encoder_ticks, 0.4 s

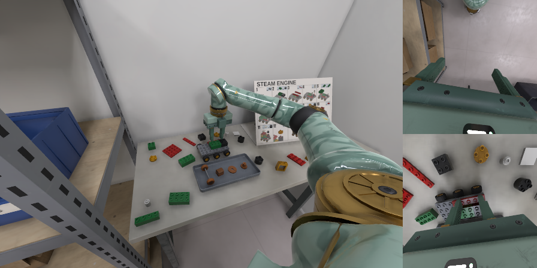R joints 86 69 -62 96 -140 124 3, 520 -434 59, -1 -1 -100, -37 -93 1, 38. L joints 75 140 -54 139 147 -99 94, 225 463 152, 0 -1 -100, -86 50 0, 110. Torso joints 182. Base. Head -42 36. Camera 205 -59 429, 60 -54 -59, -67 -74 0
3024,2838,1340,3144,457,3460,2081,38,2904,3639,1435,3626,3720,924,3123,110,182,0,0,2048,1570,2457

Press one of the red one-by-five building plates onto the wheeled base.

3015,2839,1342,3145,460,3450,2087,38,2904,3638,1435,3626,3720,924,3123,110,182,0,0,2048,1570,2456
